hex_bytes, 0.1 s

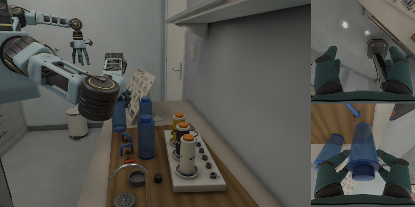R -175 287 870, -7 91 42, -98 0 -18, 54, tips 19 -35 130, 19 36 131, -19 35 131, -19 -35 131. L -467 145 1261, 0 100 0, 67 0 -74, 112, tips 19 66 131, 19 -66 131, -19 -66 131, -19 66 131. Base. Camera 470, 0 32 95, 100 0 0

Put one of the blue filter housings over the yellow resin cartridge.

8206F77468758048FBA608008008008008008008008008008008008007FF7FC801800800800000800800800800800800800800800800800800800800800
